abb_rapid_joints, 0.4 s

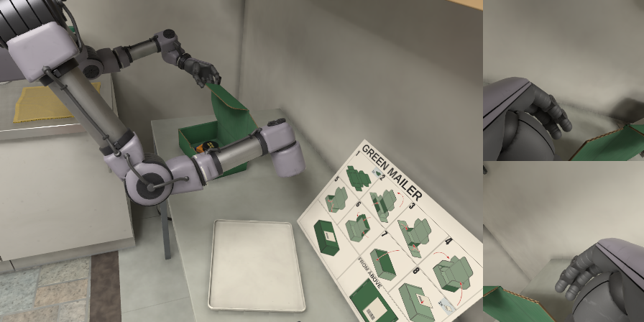R joints 20 21 83 84 -70 8, 565 -197 188, -16 90 -41, 98 18 0, 36, tips 15 21 125, 23 72 125, 5 72 125, -11 40 66, -27 38 59. L joints 19 21 84 84 -69 8, 564 195 188, -15 -90 -41, -99 17 0, 36, tips 15 -21 124, 23 -72 125, 5 -72 125, -11 -40 66, -27 -37 59. Torso joints 596. Base. Camera 51 -904 722, 43 69 -59, 87 -49 7
T_ROB_R: MoveAbsJ [19.7,20.8,83.2,83.9,-70.1,7.6], vmax, fine, tool0;
T_ROB_R: g_MoveTo 35.8;
T_ROB_R: Set_thumb [14.6,21.3,124.7];
T_ROB_R: Set_index [22.8,72.3,125.3];
T_ROB_R: Set_middle [5.0,71.9,125.1];
T_ROB_R: Set_ring [-11.3,40.1,65.9];
T_ROB_R: Set_little [-27.1,37.7,59.4];
T_ROB_L: MoveAbsJ [19.0,20.6,84.1,83.7,-69.4,7.9], vmax, fine, tool0;
T_ROB_L: g_MoveTo 35.7;
T_ROB_L: Set_thumb [15.1,-21.4,123.8];
T_ROB_L: Set_index [22.7,-72.0,125.3];
T_ROB_L: Set_middle [5.0,-72.1,125.4];
T_ROB_L: Set_ring [-11.3,-40.2,65.8];
T_ROB_L: Set_little [-27.0,-37.5,59.1];
Set_torso [595.6];
Set_base [0.0,0.0,0.0];

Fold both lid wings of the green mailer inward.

T_ROB_R: MoveAbsJ [16.1,16.6,85.0,83.8,-64.4,9.0], vmax, fine, tool0;
T_ROB_R: g_MoveTo 35.2;
T_ROB_R: Set_thumb [14.6,21.5,124.7];
T_ROB_R: Set_index [22.8,72.7,125.3];
T_ROB_R: Set_middle [5.0,71.4,125.0];
T_ROB_R: Set_ring [-11.5,40.1,66.0];
T_ROB_R: Set_little [-27.2,37.5,59.3];
T_ROB_L: MoveAbsJ [15.9,16.2,85.3,83.2,-64.1,9.4], vmax, fine, tool0;
T_ROB_L: g_MoveTo 36.3;
T_ROB_L: Set_thumb [14.9,-20.9,124.2];
T_ROB_L: Set_index [22.7,-72.5,125.4];
T_ROB_L: Set_middle [5.0,-72.5,125.3];
T_ROB_L: Set_ring [-11.5,-40.1,65.3];
T_ROB_L: Set_little [-27.1,-37.5,59.2];
